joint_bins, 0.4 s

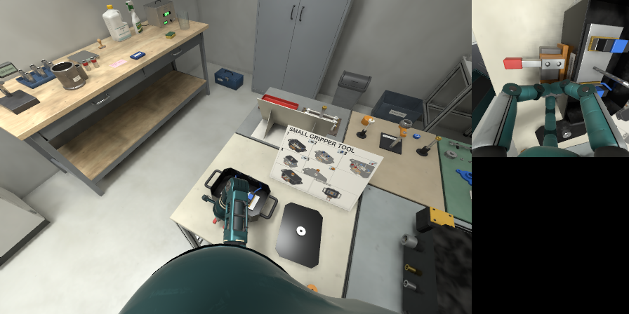R joints 15 9 88 27 -109 58, 434 -58 85, 16 -15 -98, 35 -91 20, 8, tips 0 -6 144, 7 4 145, -20 11 151. Torso joints 825. Base. Head -12 52. Camera 103 -16 913, 60 -13 -79, -21 -98 0

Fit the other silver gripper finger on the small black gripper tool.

128 128 123 127 132 126 19 128 128 128 128 128 128 128 128 128 128 128 128 128 128 128
